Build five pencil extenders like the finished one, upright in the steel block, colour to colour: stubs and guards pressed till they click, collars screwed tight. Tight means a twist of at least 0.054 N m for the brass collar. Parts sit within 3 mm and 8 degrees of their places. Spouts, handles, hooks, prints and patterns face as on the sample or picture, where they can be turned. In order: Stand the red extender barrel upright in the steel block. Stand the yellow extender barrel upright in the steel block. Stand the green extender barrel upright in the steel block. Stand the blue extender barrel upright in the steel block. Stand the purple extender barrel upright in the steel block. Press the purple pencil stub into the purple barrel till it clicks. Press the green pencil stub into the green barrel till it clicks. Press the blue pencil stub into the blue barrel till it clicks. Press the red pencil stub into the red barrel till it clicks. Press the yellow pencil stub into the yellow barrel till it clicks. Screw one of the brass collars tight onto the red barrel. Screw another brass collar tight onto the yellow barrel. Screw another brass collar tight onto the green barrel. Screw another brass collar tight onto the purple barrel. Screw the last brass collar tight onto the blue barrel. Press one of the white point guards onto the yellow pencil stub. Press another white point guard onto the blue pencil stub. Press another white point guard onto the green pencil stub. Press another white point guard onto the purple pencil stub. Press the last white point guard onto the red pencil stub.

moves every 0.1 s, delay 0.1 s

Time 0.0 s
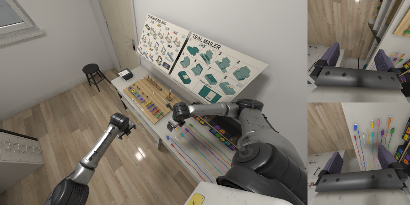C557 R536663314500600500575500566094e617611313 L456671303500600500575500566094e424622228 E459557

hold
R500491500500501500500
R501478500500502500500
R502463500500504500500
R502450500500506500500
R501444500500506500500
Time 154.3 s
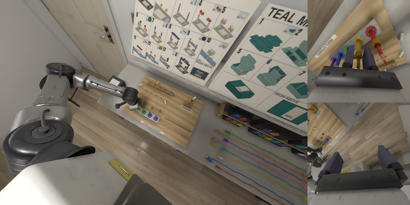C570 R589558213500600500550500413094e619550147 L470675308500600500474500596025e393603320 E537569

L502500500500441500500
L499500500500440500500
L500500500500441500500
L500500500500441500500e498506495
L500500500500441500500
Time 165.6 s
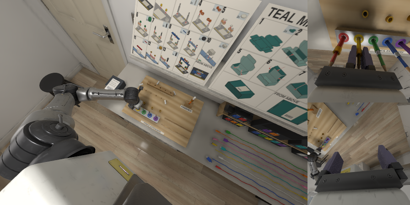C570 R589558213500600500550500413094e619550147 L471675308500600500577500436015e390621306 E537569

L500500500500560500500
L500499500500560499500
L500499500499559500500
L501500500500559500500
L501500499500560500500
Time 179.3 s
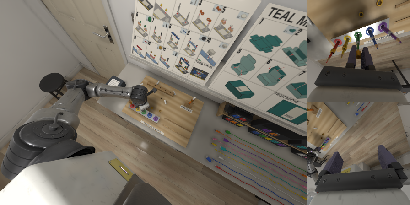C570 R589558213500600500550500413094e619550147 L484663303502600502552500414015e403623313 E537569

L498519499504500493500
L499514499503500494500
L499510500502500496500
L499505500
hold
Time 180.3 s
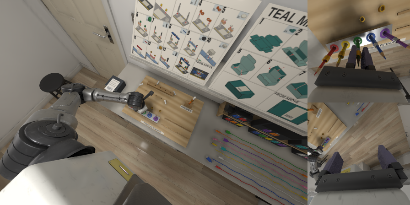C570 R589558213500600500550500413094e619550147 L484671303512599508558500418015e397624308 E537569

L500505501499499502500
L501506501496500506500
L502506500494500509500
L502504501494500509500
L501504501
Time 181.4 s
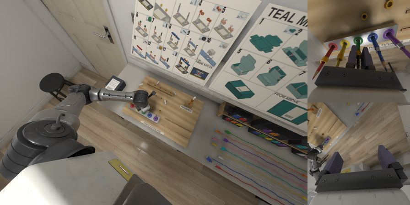C570 R589558213500600500550500413094e619550147 L484675303500600500559500419015e403627308 E537569

L501503496500558500500
L500503495500560500500
L499503495500560500500
L498503496500559500500
L497503496500559500500
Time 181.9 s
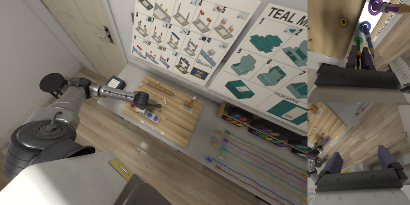C570 R589558213500600500550500413094e619550147 L485675301499600500462500407015e405621315 E537569

L497503497500560500500
L496503498500560500500
L496503499500559500500
L496503499500559500500
L496503500500560500500
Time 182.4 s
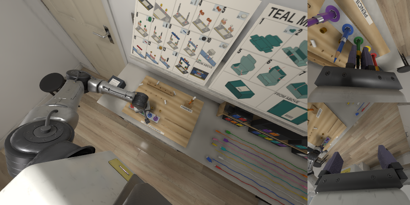C570 R589558213500600500550500413094e619550147 L483675300499600501400499492015e406613321 E537569

L496503501500560500500
L496503502499560500500
L497503502499559500500
L498503503500559500500
L498503503500559500500
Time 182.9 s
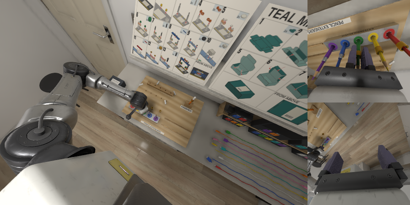C570 R589558213500600500550500413094e619550147 L481675301500600501449499586015e407606325 E537569

L499503503499555500510e505486508
L499503502499535500500
L500503500500513500500
hold
hold
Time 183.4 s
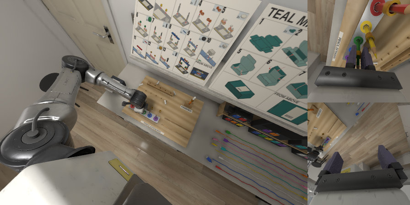C569 R589558213500600500550500413094e619550147 L481675302500600500522500598015e409600328 E537569

hold
hold
hold
L504498499500475500500
L507497499500450500500
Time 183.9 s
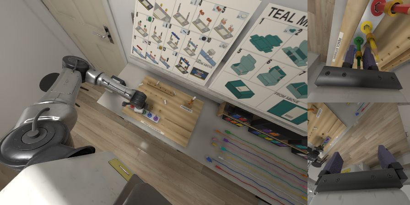C570 R589558213500600500550500413094e619550147 L481676302500600500517500598025e409601328 E537569

L505499499500442500500
L502500500500441500500
L500500500500441500500
L500500500500441500500
L500500500500440500500
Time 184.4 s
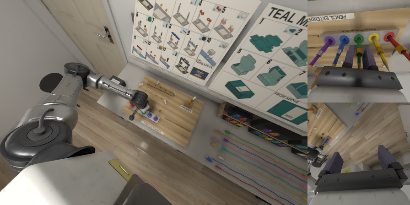C570 R589558213500600500550500413094e619550147 L483675302500600500420500560025e407607325 E537569

L500500500501440500500
L500501499501441500500
L500501499500441500500
L500500500500441500500
L500500501500441500500
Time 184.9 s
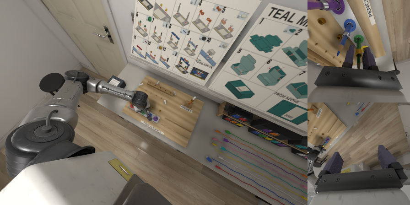C570 R589558213500600500550500413094e619550147 L483675302500600500411500454025e404614320 E537569

L500500500500441500500e496510491
L500500500500440500500
L500500500500440500500
L500501499500441500500
L500500500501441500500
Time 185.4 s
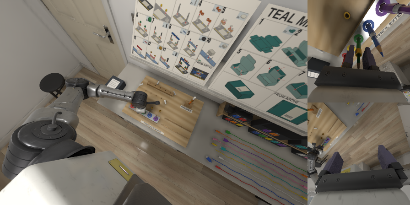C570 R589558213500600500550500413094e619550147 L482675302500600500503500400025e402621314 E537569

L500500500501440500500
L500500500500440500500
L500500500500441500500
L501500500500441500500
L500500500500441500500e500517481
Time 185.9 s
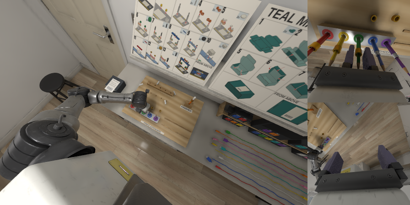C570 R589558213500600500550500413094e619550147 L483675302500600500591500459025e401630305 E537569

L500501500500441500500
L500500500501441500500
L500500499501440500500
L500500499500441500500e507522471
L500500500500441500500
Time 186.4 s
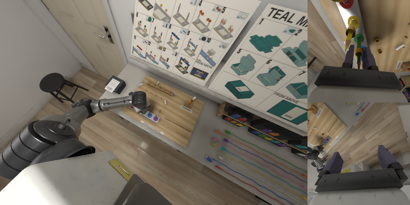C570 R589558213500600500550500413094e619550147 L483675302500600500576500565025e402641292 E537569

L500500501501445500475
L501501500501465500500
L501501500500488500500
hold
hold
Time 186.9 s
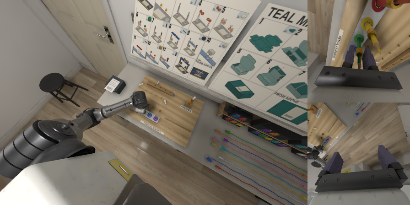C570 R589558213500600500550500413094e619550147 L483675302500600500522500598023e407649279 E537569

L500500499
hold
hold
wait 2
L500500500500525500500e493489519
L500500500500549500500
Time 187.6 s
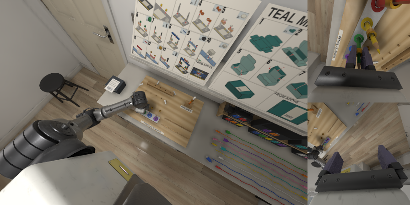C570 R589558213500600500550500413094e619550147 L483675302500600500527500596015e407649279 E537569

L500500500499557500500
L500500500500558500500
L500500500500559500500
L500500500500558500500
L500500500500559500500
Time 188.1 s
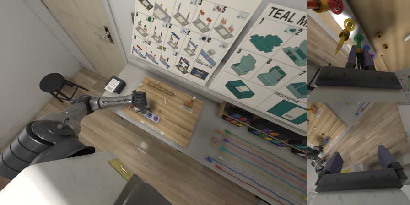C570 R589558213500600500550500413094e619550147 L483675302500600500598500521015e402638296 E537569

L500500500500558500500e499478524
L501500500500558500500
L501500500499559500500
L501500500499559500500
L501500500500558500500
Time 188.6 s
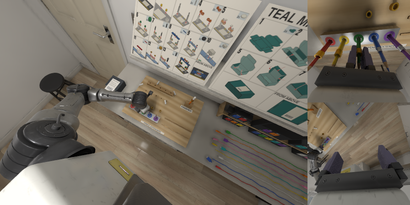C570 R589558213500600500550500413094e619550147 L482675302499600500563500422015e401627308 E537569

L501500500500559500500
L501500500500559499500
L500500500500558499500
L500500500500558500500
L501500499500559500500
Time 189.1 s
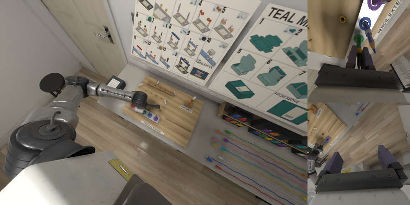C570 R589558213500600500550500413094e619550147 L482675302500600500459500409015e403619315 E537569

L501500500500559500500
L500500500499559500500
L500500500499558500500
L500500499500558500500
L500500499500559500500
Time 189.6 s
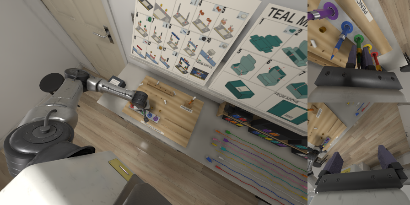C570 R589558213500600500550500413094e619550147 L482675302500600500400500497015e405612321 E537569

L500500499500559500500
L500500500499559500500
L500500500499558500500
L500500499500558500500e507486509
L500500499500558500500
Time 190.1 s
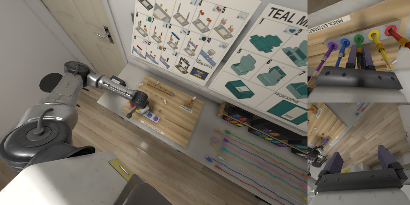C570 R589558213500600500550500413094e619550147 L482675302500600500452500588015e408606325 E537569

L500500500499555500510
L500500500499534500500
L500500499500512500500
hold
hold
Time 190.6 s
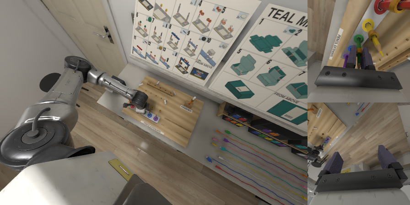C570 R589558213500600500550500413094e619550147 L482676302500600501514499599017e410601328 E537569

hold
hold
hold
L500500501500475500500
L500500501500450500500
L500500499500441500500
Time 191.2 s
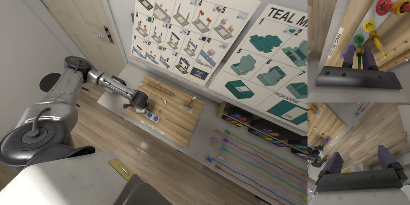C570 R589558213500600500550500413094e619550147 L483675302500600500499500600025e410602328 E537569

L500500499500441500500
L500500500500441500500
L500500501500441500500
L500500500500441500500
L500500499500440500500
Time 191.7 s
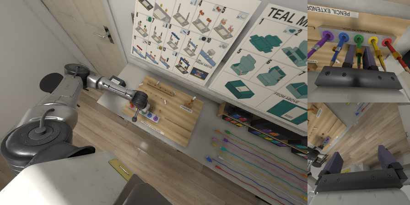C570 R589558213500600500550500413094e619550147 L482675302500600500410500544025e406609324 E537569

L500500499501440500500
L501500500501441500500
L501500500500441500500
L500501500500440500500
L499501500500441500500e496510491
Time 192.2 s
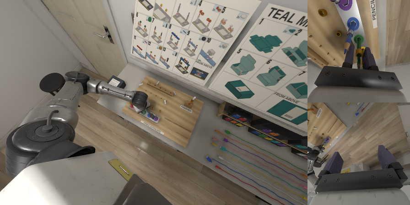C570 R589558213500600500550500413094e619550147 L483675302500600500422500437025e404616318 E537569

L500500500500441500500
L500499501500441500500
L500500500500441500500
L500501500500441500500
L500500500501441500500
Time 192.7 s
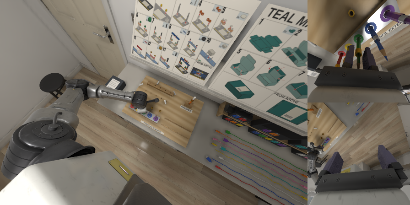C570 R589558213500600500550500413094e619550147 L482675302500600500522500403025e402623312 E537569

L500500500501441500500
L500500500500441500500
L500500500500440500500
L500500500500440500500
L500501499500441500500e502519479
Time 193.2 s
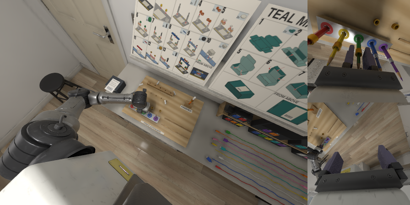C570 R589558213500600500550500413094e619550147 L482675302500600500598500478025e401632302 E537569

L500501499500441500500
L501500500501441500500
L501500500501441500500
L500500500500440500500e510522468
L500500500500445500475
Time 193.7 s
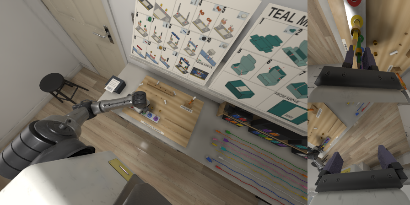C570 R589558213500600500550500413094e619550147 L483675302500600500562500578025e404644288 E537569

L500500500501466500500
L500500500501488500500
hold
L500500501500500500500
L500500500
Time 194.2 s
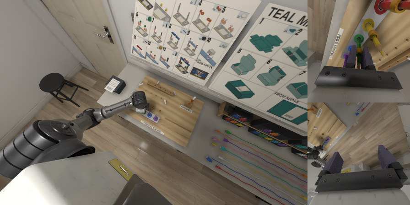C570 R589558213500600500550500413094e619550147 L482675302500600500514500599015e407649279 E537569

hold
hold
L500500500500525500500
L500500500500550500500e488479533
L500500500500559500500
L500500500500559500500
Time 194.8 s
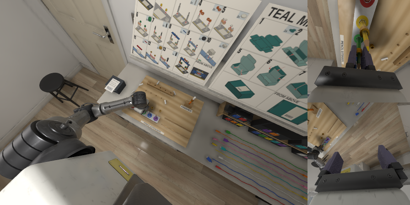C570 R589558213500600500550500413094e619550147 L482675302500600500558500582015e404645286 E537569

L500500500500559500500
L500500500499559500500
L501500500499560500500
L501500500500560500500
L500500500500559500500
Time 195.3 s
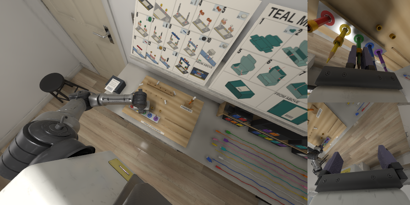C570 R589558213500600500550500413094e619550147 L482675302499600500599501483015e401633301 E537569

L500500500500559500500
L501500500500559500500
L501500500499559500500
L501500500499559500500
L501500500500559499500
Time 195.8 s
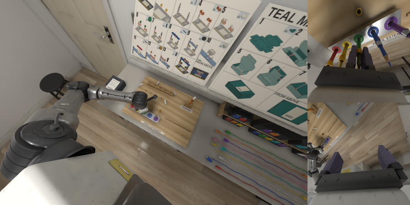C570 R589558213500600500550500413094e619550147 L482676302499600500528500404015e402624311 E537569

L501500499500559499500
L501500499500559500500e504484514
L501500499500559500500
L500500500499560500500
L500500500499560500500
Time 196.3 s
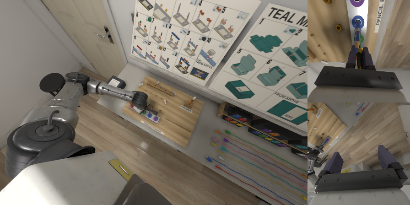C570 R589558213500600500550500413094e619550147 L483676302499600501426500433015e404616318 E537569

L500500499500559500500
L500500499500560500500
L500500500499560500500
L500500500499559500500
L500500499500559500500
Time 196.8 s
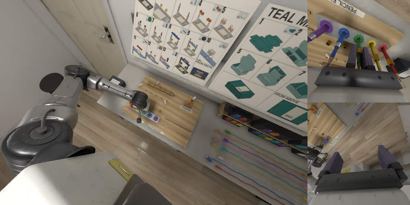C570 R589558213500600500550500413094e619550147 L482676302500600500408500538015e406609323 E537569

L500500499500560500500
L500500500499560500500
L500500500499560500500
L500500499500556500510
L500500499500534500500
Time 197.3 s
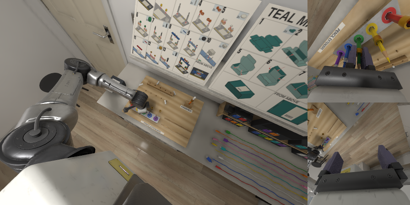C570 R589558213500600500550500413094e619550147 L482676302500600500494500600015e409603327 E537569

L500500500500512500500
hold
hold
hold
L500500500500475500500
L500500500500450500500
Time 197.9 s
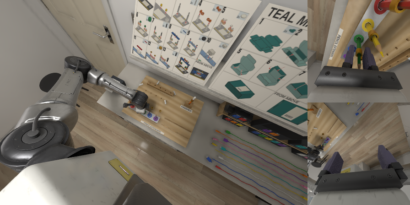C570 R589558213500600500550500413094e619550147 L482676302500600501514500599025e410602328 E537569

L500500499500442500500
L500500500500442500500e495509494
L500500500500441500500
L500500500500441500500
L500500500500442500500
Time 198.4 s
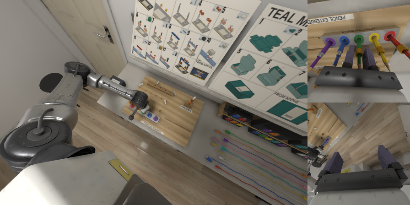C570 R589558213500600500550500413094e619550147 L482676302500600500423500563025e407607325 E537569

L500500500500442500500
L501500500501442500500
L500500500501442500500
L500500500500442500500
L500500500500441500500
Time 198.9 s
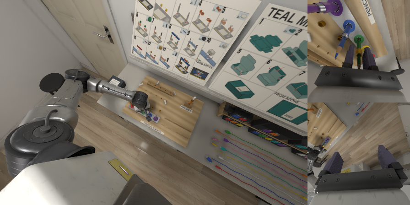C570 R589558213500600500550500413094e619550147 L483676302500600500408500460025e405614320 E537569

L500500500500441500500
L500501499500442500500
L500501500500441500500
L500500500501446500475e497510491
L500500500501466500500
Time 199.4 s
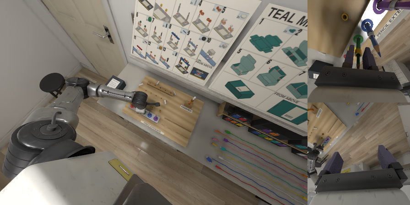C570 R589558213500600500550500413094e619550147 L483676302500600500495500400025e402621314 E537569

L500500500500488500500
L500500500
hold
hold
hold
hold
